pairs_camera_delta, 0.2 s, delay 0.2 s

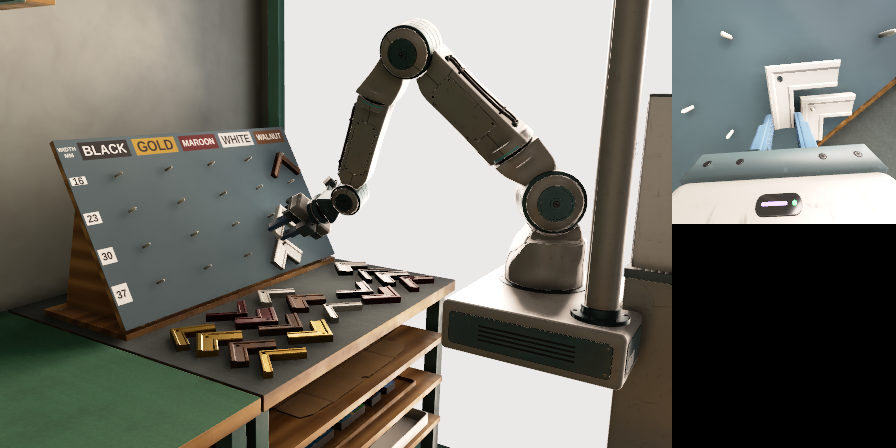R -136 16 1522, -75 35 56, 65 54 53, 29. Camera 449, 1 -98 -20

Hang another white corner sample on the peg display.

position x=-15 y=+0 z=+3 rotation rx=+0.1 ry=+0.0 rz=+0.0 grip=-29
